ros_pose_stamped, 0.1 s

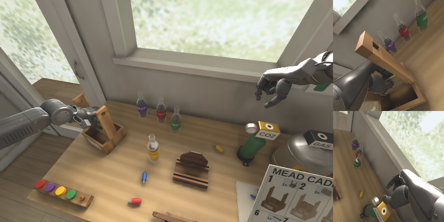R 373 -340 362, 0 0 -100, 99 17 0, 11, tips 15 29 124, 15 65 126, 6 44 74, -10 40 66, -22 39 60. L 514 259 123, 4 -1 -100, -83 56 -3, 1, tips 15 -38 124, 24 -53 126, 7 -54 125, -10 -43 56, -22 -41 51. Base. Head -5 46. Camera 71 -8 656, 69 -6 -72, -9 -100 0
right_pose: {position: {x: 0.3728, y: -0.3398, z: 0.3617}, orientation: {x: 0.643, y: 0.765, z: 0.001, w: 0.001}}
right_gripper: {position: 0.0105}
right_thumb: {thumb_x: 0.0148, thumb_y: 0.0288, thumb_z: 0.1240}
right_index: {index_x: 0.0152, index_y: 0.0652, index_z: 0.1255}
right_middle: {middle_x: 0.0065, middle_y: 0.0435, middle_z: 0.0740}
right_ring: {ring_x: -0.0098, ring_y: 0.0405, ring_z: 0.0659}
right_little: {little_x: -0.0216, little_y: 0.0389, little_z: 0.0596}
left_pose: {position: {x: 0.5141, y: 0.2591, z: 0.1228}, orientation: {x: -0.470, y: 0.883, z: -0.011, w: 0.015}}
left_gripper: {position: 0.0008}
left_thumb: {thumb_x: 0.0151, thumb_y: -0.0375, thumb_z: 0.1244}
left_index: {index_x: 0.0236, index_y: -0.0530, index_z: 0.1255}
left_middle: {middle_x: 0.0067, middle_y: -0.0538, middle_z: 0.1252}
left_ring: {ring_x: -0.0099, ring_y: -0.0430, ring_z: 0.0555}
left_little: {little_x: -0.0219, little_y: -0.0415, little_z: 0.0507}
base: {forward: 0.0000, left: 0.0000, turn_left: 0.000}
head: {pan: -0.089, tilt: 0.802}

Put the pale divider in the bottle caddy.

right_pose: {position: {x: 0.3730, y: -0.3399, z: 0.3615}, orientation: {x: 0.643, y: 0.765, z: 0.001, w: 0.001}}
right_gripper: {position: 0.0104}
right_thumb: {thumb_x: 0.0149, thumb_y: 0.0294, thumb_z: 0.1240}
right_index: {index_x: 0.0151, index_y: 0.0649, index_z: 0.1255}
right_middle: {middle_x: 0.0062, middle_y: 0.0439, middle_z: 0.0735}
right_ring: {ring_x: -0.0099, ring_y: 0.0405, ring_z: 0.0658}
right_little: {little_x: -0.0214, little_y: 0.0388, little_z: 0.0597}
left_pose: {position: {x: 0.5147, y: 0.2588, z: 0.1029}, orientation: {x: -0.470, y: 0.883, z: -0.012, w: 0.016}}
left_gripper: {position: 0.0000}
left_thumb: {thumb_x: 0.0155, thumb_y: -0.0469, thumb_z: 0.1213}
left_index: {index_x: 0.0230, index_y: -0.0483, index_z: 0.1234}
left_middle: {middle_x: 0.0059, middle_y: -0.0491, middle_z: 0.1229}
left_ring: {ring_x: -0.0101, ring_y: -0.0424, ring_z: 0.0560}
left_little: {little_x: -0.0215, little_y: -0.0415, little_z: 0.0511}
base: {forward: 0.0000, left: -0.0001, turn_left: 0.000}
